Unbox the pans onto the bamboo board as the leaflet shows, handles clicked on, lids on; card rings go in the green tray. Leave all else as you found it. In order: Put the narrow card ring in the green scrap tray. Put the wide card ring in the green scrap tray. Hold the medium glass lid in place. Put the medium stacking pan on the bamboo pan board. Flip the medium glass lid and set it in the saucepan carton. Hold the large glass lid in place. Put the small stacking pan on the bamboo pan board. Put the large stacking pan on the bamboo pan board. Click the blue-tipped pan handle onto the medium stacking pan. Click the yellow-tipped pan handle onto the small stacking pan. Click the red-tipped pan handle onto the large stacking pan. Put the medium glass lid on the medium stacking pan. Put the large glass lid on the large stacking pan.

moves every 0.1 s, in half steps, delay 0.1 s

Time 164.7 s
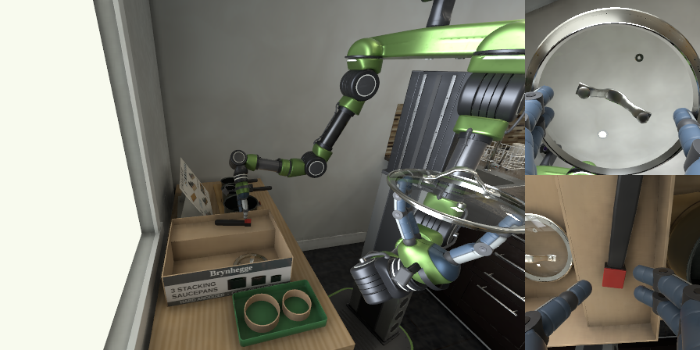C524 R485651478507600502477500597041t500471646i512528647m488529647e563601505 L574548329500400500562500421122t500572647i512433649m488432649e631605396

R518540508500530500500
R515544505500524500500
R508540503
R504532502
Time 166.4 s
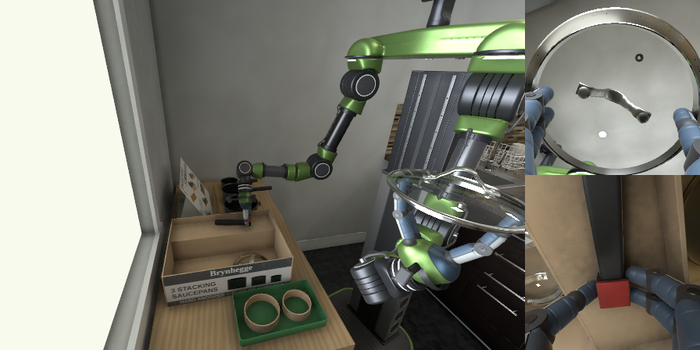C524 R488663480507600500498500600024t500480644i512521646m488521646e569603507 L574548329500400500562500421122t500572647i512433649m488432649e631605396

hold
R503488500
R503476500
R501452504501498504500
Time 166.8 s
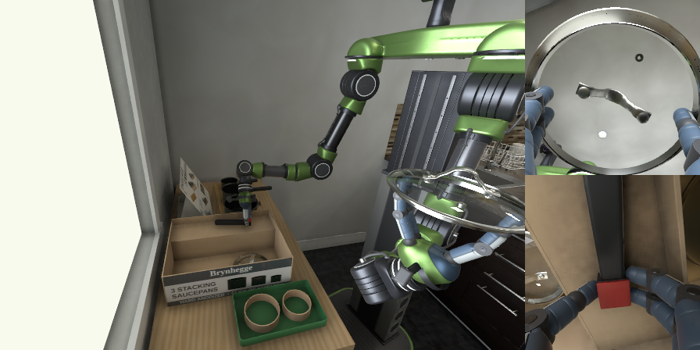C524 R488662480507600500498500600024t500481644i512521646m488521646e569603507 L574548329500400500562500421122t500572647i512433649m488432649e631605396

R499434508504492507500
R494428518509478516500
R491438529514464525500
R486452539517450535500
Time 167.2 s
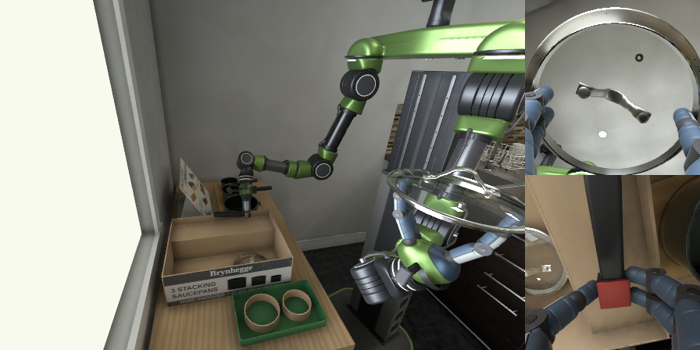C524 R487651482500600504489496599024t500481644i512521646m488521646e570604507 L574548329500400500562500421122t500572647i512433649m488432649e631605396

R481464545522442541500
R478470545525438542500
R480470544527434540500t500524489i500477491m500477491
R483466541528432539500
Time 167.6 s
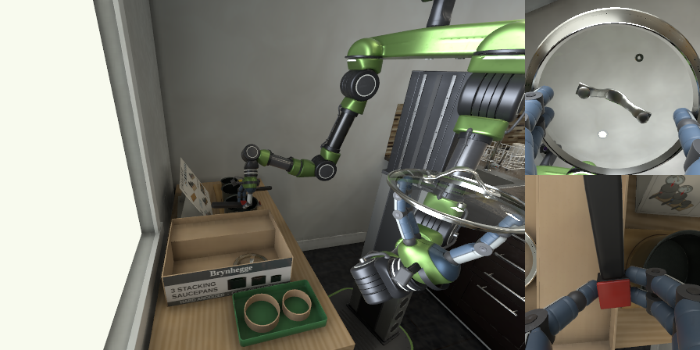C524 R482645490472595512458476587024t500481644i512521646m488521646e574605507 L574548329500400500562500421122t500572647i512433649m488432649e631605396

R484464540528432536500
R489464536530432532500
R492466533532430531500
R496468530532430528500
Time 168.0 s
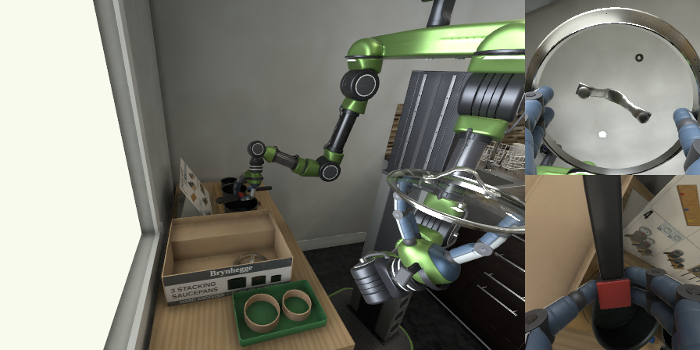C524 R478638497444582509432447551024t500480644i512521646m488521646e581607508 L574548329500400500562500421122t500572647i512433649m488432649e631605396

R499470527534428524500
R505476525535428520500
R512482524537428516500
R517488523536428511500
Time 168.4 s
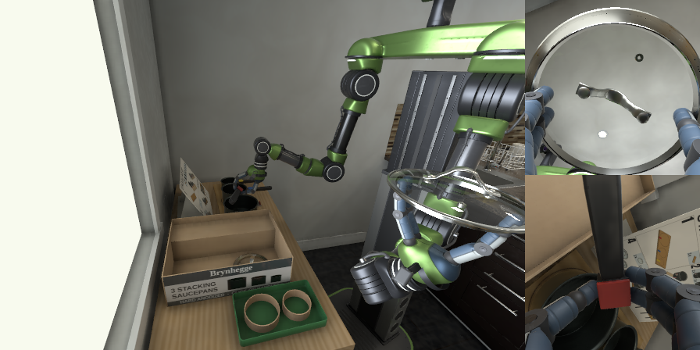C524 R478633501432573499427432511023t500480644i512521646m488521646e584607509 L574548329500400500562500421122t500572647i512433649m488432649e631605396

R521494521538428507500
R527502522539428503500
R531510524541428499500
R535516525540430495500
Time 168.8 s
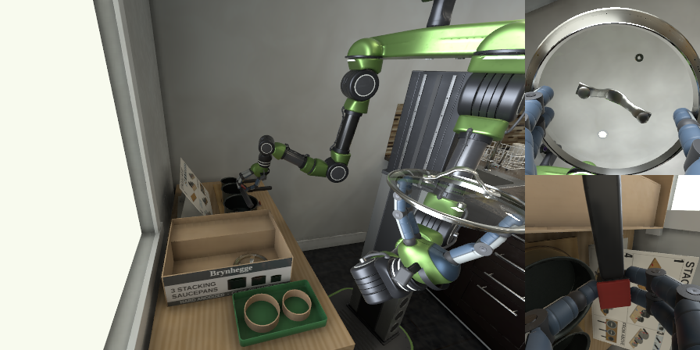C524 R482633505433572485436433462023t500480644i512521646m488521646e589608509 L574548329500400500562500421122t500572647i512433649m488432649e631605396

R541522526539430490500
R543528529541430486500
R546532532541430483500
R548538535543432479500
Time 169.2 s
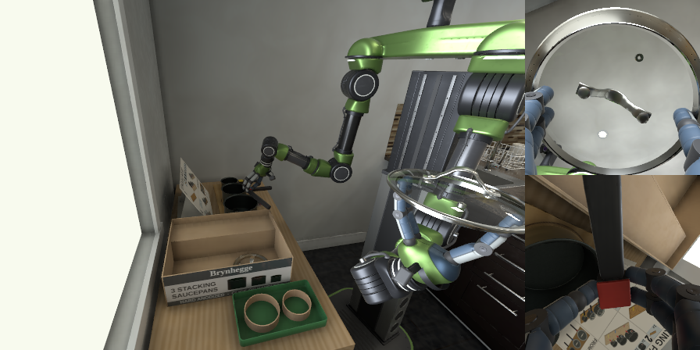C524 R490638511449583477463455419023t500480644i512521646m488521646e595608510 L574548329500400500562500421122t500572647i512433649m488432649e631605396

R550540536540434476500
R552542539540434473500
R552544542539436472500
R549542542538438470500
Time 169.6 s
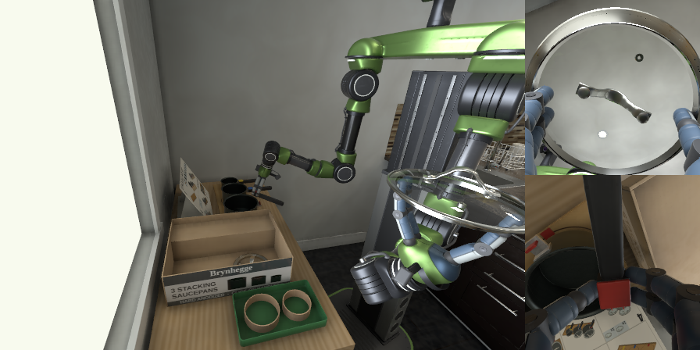C524 R499647518473595483497481402023t500480644i512521646m488521646e599609510 L574548329500400500562500421122t500572647i512433649m488432649e631605396

R545538540536442472500
R537530534530454477500t500524490i500476490
R527522525521468482500
R515510514512484490500
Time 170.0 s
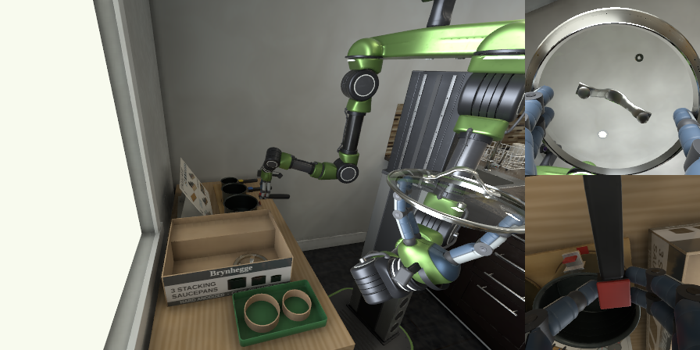C524 R506652524490599495524498403024t500480644i512521646m488521646e601609510 L574548329500400500562500421122t500572647i512433649m488432649e631605396

R508504506505494496500
hold
hold
hold
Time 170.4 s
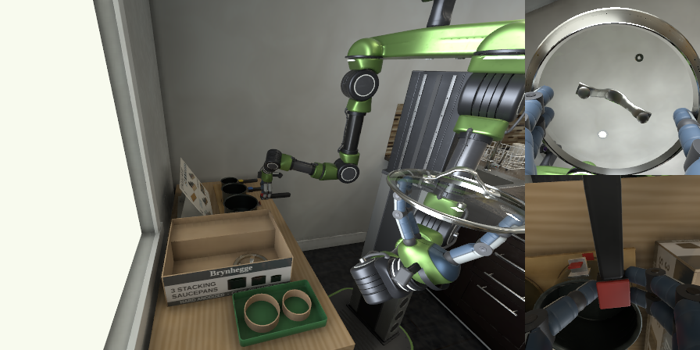C524 R507654525493600498529500404024t500480644i512521646m488521646e602608510 L574548329500400500562500421122t500572647i512433649m488432649e631605396

R499502511499498498500
R497506527
R492514546497496497500
R488520560498494494500
R488530563498494494500
